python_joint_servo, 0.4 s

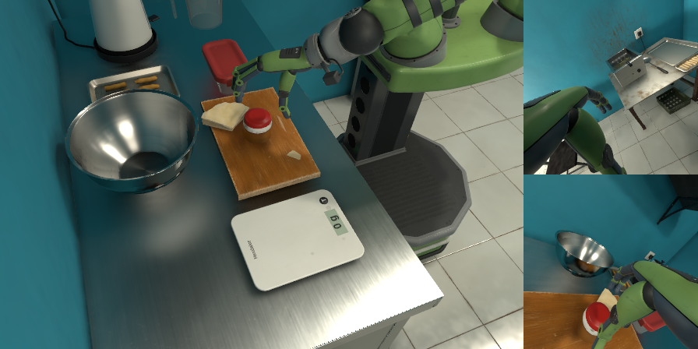R joints -30 54 -106 133 -12 15 81, 222 -670 128, -16 -24 -96, -52 -80 29, 92, tips 15 -13 143, 23 94 143, 6 95 144. L joints -51 25 -13 98 -45 46 61, 577 -47 284, 0 0 -100, -100 0 0, 118, tips 15 27 141, 23 -110 144, 6 -110 144. Torso joints 495. Camera 864 -924 722, -60 23 -77, 35 93 1
right.servo_j([-0.529, 0.951, -1.857, 2.318, -0.213, 0.258, 1.417])
right.gripper.move(0.092)
right.move_thumb(0.015, -0.013, 0.143)
right.move_index(0.023, 0.094, 0.143)
right.move_middle(0.006, 0.095, 0.144)
left.servo_j([-0.886, 0.443, -0.235, 1.713, -0.784, 0.812, 1.073])
left.gripper.move(0.118)
left.move_thumb(0.015, 0.027, 0.141)
left.move_index(0.023, -0.110, 0.144)
left.move_middle(0.006, -0.110, 0.144)
torso.move(0.495)

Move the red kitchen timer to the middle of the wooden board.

right.servo_j([-0.751, 0.919, -2.047, 2.293, -0.238, 0.442, 1.326])
right.move_middle(0.006, 0.095, 0.143)
